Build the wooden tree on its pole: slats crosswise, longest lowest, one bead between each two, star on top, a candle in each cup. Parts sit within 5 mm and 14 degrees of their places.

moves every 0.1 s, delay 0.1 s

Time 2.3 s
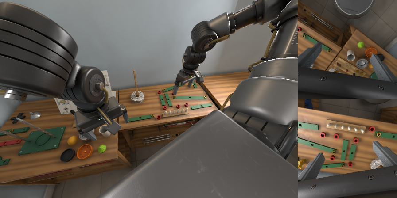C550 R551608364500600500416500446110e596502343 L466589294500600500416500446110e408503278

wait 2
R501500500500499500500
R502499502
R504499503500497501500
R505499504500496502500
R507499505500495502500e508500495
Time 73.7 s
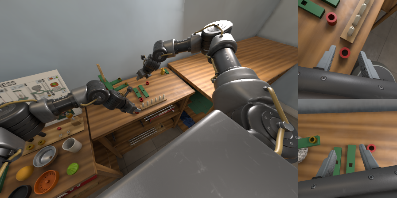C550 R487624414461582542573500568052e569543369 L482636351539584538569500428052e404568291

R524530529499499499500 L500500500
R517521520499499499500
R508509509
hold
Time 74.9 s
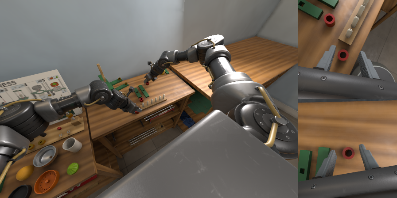C550 R496644425462584539572500569052e569554369 L482636351539584538569500428052e404568291

R499511499500500500466
R499505499
hold
hold
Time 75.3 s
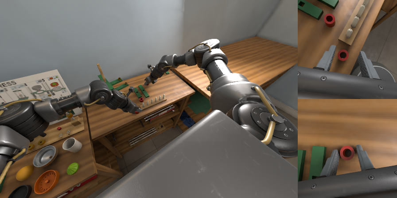C550 R496647425462584539572500569029e568556370 L482636351539584538569500428052e404568291

hold
hold
R500498500
R498487498e500489501
R494473495
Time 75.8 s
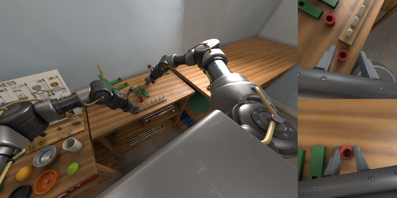C550 R496646425462584539572500569029e568555369 L482636351539584538569500428052e404568291

R482460487
R471455478
R462453473
R460453471
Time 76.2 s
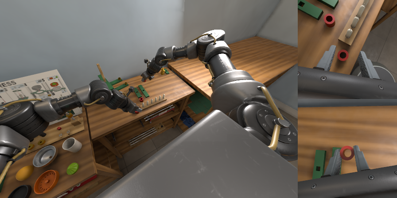C550 R486629418462584539572500569029e565544370 L482636351539584538569500428052e404568291

R459453470e473466498
R460453470e468467497
R460452471e467467495
R459452470
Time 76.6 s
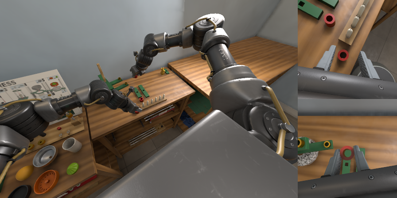C550 R470610406462584539572500569029e554532368 L482636351539584538569500428052e404568291

R460453471
R460453470
R460452471
R460453471
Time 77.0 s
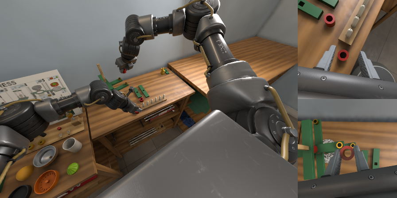C550 R452589393462584539572500569029e540520364 L482636351539584538569500428052e404568291

R461454471
R463456472e464469476
R470465478e471475478
R479474484e479483484
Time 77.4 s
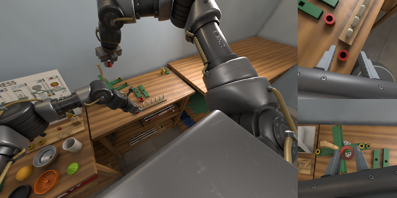C550 R440574384462584539572500569029e527508356 L482636351539584538569500428052e404568291

R489487492500500500500
R497495498
hold
hold
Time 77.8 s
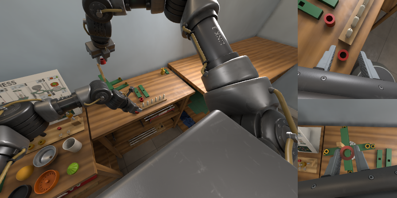C550 R437571382462584539572500569029e524506353 L482636351539584538569500428052e404568291

hold
R491502501
R482504503
R478505504
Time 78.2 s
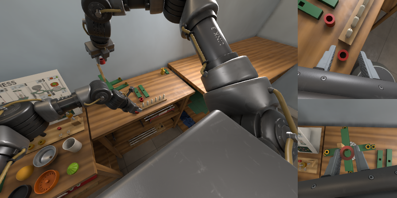C550 R433572382462584539572500569029e520507353 L482636351539584538569500428052e404568291

R480505504
R488504502
R495504500
R499504499
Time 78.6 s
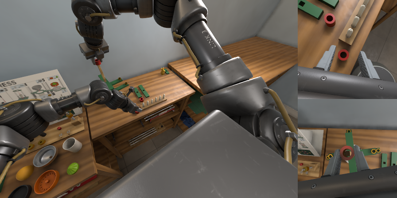C550 R429573383463584539572500569029e515509352 L482636351539584538569500428052e404568291

R500505500
hold
hold
hold
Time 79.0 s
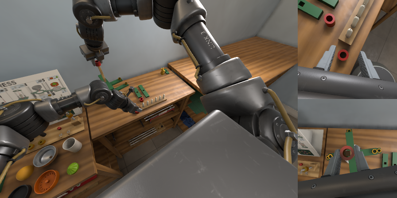C550 R429575383462584539572500569029e515510352 L482636351539584538569500428052e404568291

R501513500
R501527500
R501541500
R500547501
R501549500
